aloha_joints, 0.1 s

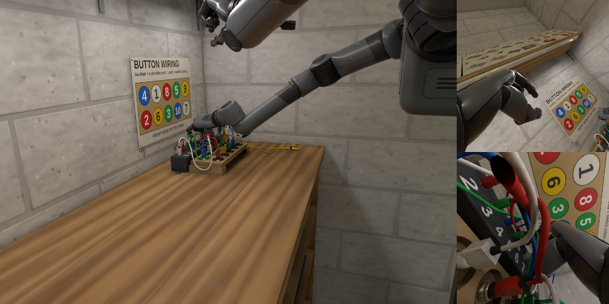R joints 64 35 -94 51 4 -45 79, 805 -252 938, 38 -53 -76, 92 15 35, 55, tips 22 -6 118, 27 87 120, 6 44 75, -13 40 67. L joints 63 105 -70 134 -46 -23 144, 537 125 1293, 71 -41 -57, -49 29 -82, 12, tips 17 -27 123, 25 -66 125, 6 -43 74, -13 -40 66. Torso joints 744. Base. Camera 151 841 1226, 42 -87 -27, -90 -43 -2
[1.105, 1.834, -1.224, 2.339, -0.798, -0.404, 2.515, 0.12, 0.017, -0.027, 0.123, 0.025, -0.066, 0.125, 0.006, -0.043, 0.074, -0.013, -0.040, 0.066, 1.119, 0.603, -1.638, 0.899, 0.069, -0.792, 1.372, 0.57, 0.022, -0.006, 0.118, 0.027, 0.087, 0.120, 0.006, 0.044, 0.075, -0.013, 0.040, 0.067, 0.744, 0.000, 0.000, 0.000]

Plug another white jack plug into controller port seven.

[1.103, 1.850, -1.219, 2.345, -0.812, -0.401, 2.535, 0.13, 0.016, -0.027, 0.123, 0.025, -0.066, 0.125, 0.006, -0.043, 0.075, -0.013, -0.040, 0.066, 1.125, 0.639, -1.619, 0.986, 0.058, -0.849, 1.372, 0.62, 0.029, -0.011, 0.116, 0.027, 0.087, 0.120, 0.006, 0.044, 0.075, -0.013, 0.040, 0.067, 0.744, 0.000, 0.000, 0.000]
